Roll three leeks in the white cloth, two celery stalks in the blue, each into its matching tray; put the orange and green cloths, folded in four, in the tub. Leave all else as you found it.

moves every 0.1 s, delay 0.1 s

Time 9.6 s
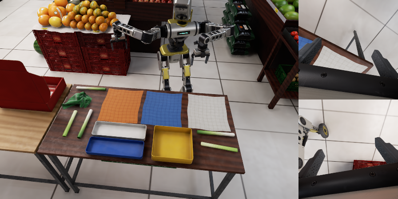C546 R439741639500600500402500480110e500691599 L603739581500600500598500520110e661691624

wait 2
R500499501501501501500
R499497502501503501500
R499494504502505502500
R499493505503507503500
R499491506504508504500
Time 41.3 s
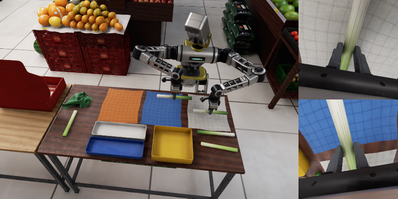C546 R548758505500600500511500599024e487687540 L612781487500600500511500599024e679708506

R500500500 L498517501
L500509500
hold
hold
L500499500500500500508
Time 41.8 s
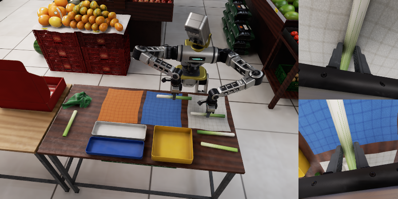C546 R548758505500600500511500599024e487687540 L611787488500600500511500599024e678711505

hold
L500499500500500500521
hold
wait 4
L501501500
hold
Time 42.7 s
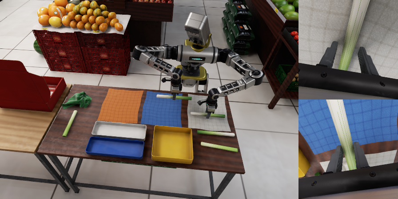C546 R548758504500600500511500599024e487687540 L611786488500600500511500599045e678711505

hold
hold
R501500500 L500489500
R504500500 L500477498
R511501499 L502469492
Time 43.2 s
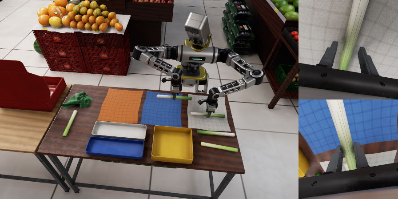C546 R549758504500600500511500599024e487687539 L611783487500600500511500599045e678710505

R517502498e514494489 L504469483500500500503
R522503497 L505477471
R525504497 L506486462
R526506497 L507492458e489497496
R527506497 L507494457
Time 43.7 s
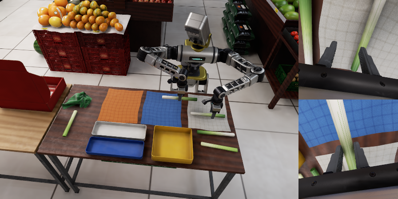C546 R561760503500600500511500599024e498685531 L614771471500600500510500599048e677705505

R532507497 L506495458
R537509497 L505498462
R540509496 L504500469
R542509495e539502482 L502501477
R542510495e540503484 L501502482
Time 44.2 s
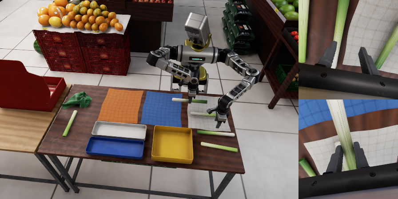C546 R582765501500600500511500599024e516687520 L617769452500600500511500599048e668707502

R542511496 L501502485
R542512496 L500503489
R541514496 L500502492
R539518496
R535522496 L500500498
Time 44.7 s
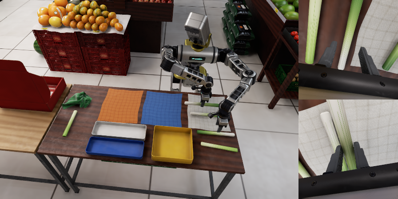C546 R602772499500600500511500599024e534691515 L617770447500600500511500599048e664708501

R525526497
R514527498
R506524499
R501518500
R499510500
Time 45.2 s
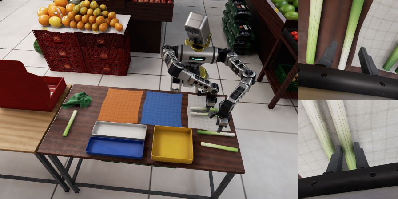C546 R612786498500600500511500599024e547702512 L617771446500600500511500599048e664708501

hold
hold
hold
R500500500500500500510
R500500500500500500507
hold
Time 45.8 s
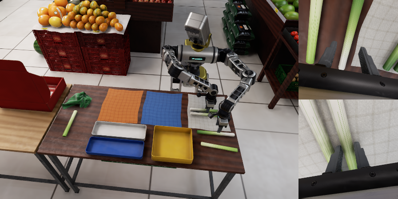C546 R612787498500600500511500599034e547702512 L617770446500600500511500599048e664708501

hold
hold
hold
R500491500 L500504500
R500483499500500500509 L500508500
R500482499 L500513500
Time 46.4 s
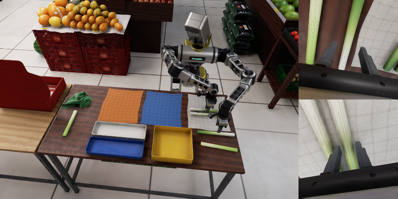C546 R612783498500600499510500599035e547700512 L617772446500600500511500599048e664709501

R500487498501500500535 L500516500500500500497
R499493491 L500517500
R498498485500500500515 L500516500500500500497
R499503488 L500517501
R500508494 L500518500
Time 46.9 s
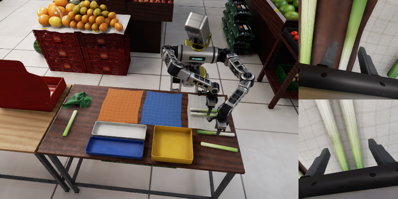C546 R611780493500600500511500599084e546700512 L617781446500600500510500599044e663714501

R500514498 L501517500
R500517500e505507499 L500513500
R500511500e503503500 L500507500
hold
hold
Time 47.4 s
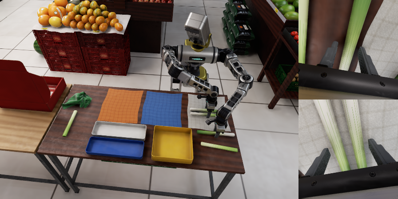C546 R612786493500600500510500599084e548703512 L617787446500600500510500599044e662717500

hold
R500500499500500500493 L500500500500500500491
R499500498500500500485 L500500500500500500482
R499501498
R500501498500500500492 L500500500500500500491
R500500498
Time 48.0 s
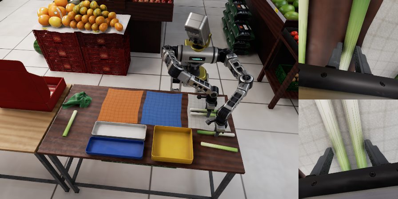C546 R611786492500600500510500599069e547703512 L617787446500600500510500599026e663717500

R500500498500500500493 L500500500500500500490
R500500498 L500500500500500500490
R500500498500500500492 L500500500500500500490
R500500498
hold
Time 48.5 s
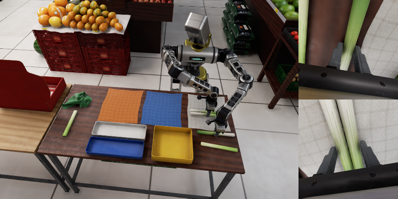C546 R611786491500600500510500599050e548704512 L617787446500600500510500599024e663717500

R500500499
hold
R500500500500500500506
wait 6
R500500501500500500512
hold
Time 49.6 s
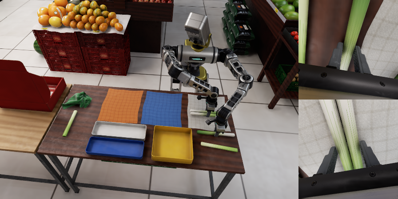C546 R611786491500600500510500599057e548704512 L617787446500600500510500599024e663717500

hold
hold
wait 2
R499490500 L500491500
R497479500 L500481500
R492471500 L499473501
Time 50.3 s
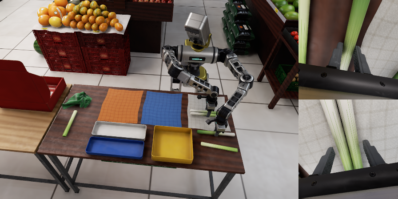C546 R611783491500600500511500599062e547703512 L617784446500600500510500599024e663716500

R484469500 L499471502
R474474500 L499476505
R466482501 L499482507
R462487501 L499488509
R461490501 L500491511
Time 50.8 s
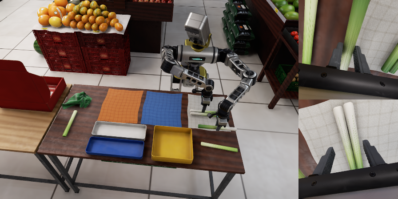C546 R596769491501600500510500599062e531693515 L616771449500600500510500599024e666709501

R460492501e465490510 L500493512
R460494501500500501497 L499494513
R460494501 L498497517
R460494500 L498499521
R460495498 L496500527e512492505
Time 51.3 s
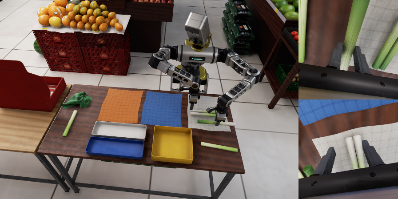C546 R574765491500600500510500599059e511689521 L616769458500600499511501599024e672706503

R460496498500500500494 L495501533
R463496498 L493501537
R469497497501500500497 L494502539
R479498498 L494503540
R487499499 L495505539
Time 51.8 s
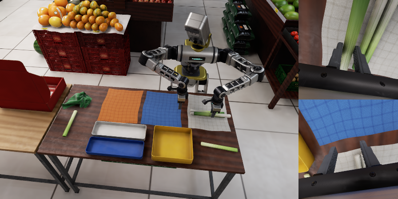C546 R556763490501600500510500599050e499690528 L613770476500600499510501599024e677704506

L496509534
L497513527
L498515515
R500500500 L499515506
L500509501
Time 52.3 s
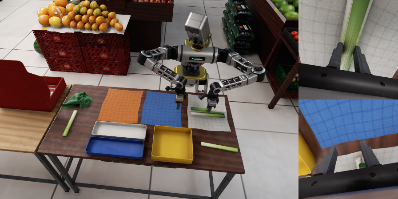C546 R554763490500600500510500599050e496690529 L611776490500600500510500599024e680705506

hold
hold
L500502500
L501505500
L501507501
L500506500
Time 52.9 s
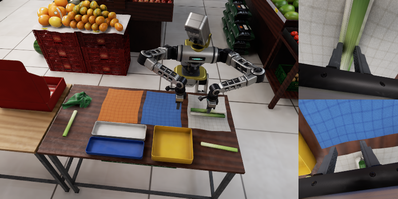C546 R554763490500600500510500599050e496690529 L611779490500600500510500599024e680707506

L500503500
hold
hold
L500500500500500500510
L500500500500500500507
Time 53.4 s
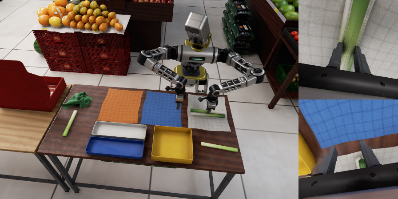C546 R554763490500600500510500599050e496690529 L611781490500600500511500599034e680708506

hold
hold
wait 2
L500488500
L500477498500500500504
L501474487498501500500
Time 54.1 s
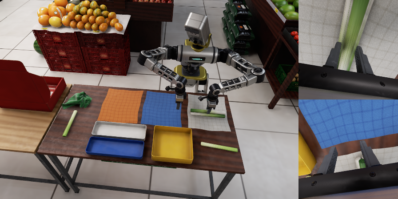C546 R554763490500600500510500599050e496690529 L611777490500600500511500599031e680707506

L504478475496502500500e499487502
L505485464495503500503
L506493458495503500505
L506497455496502500500
L506498454496502500500
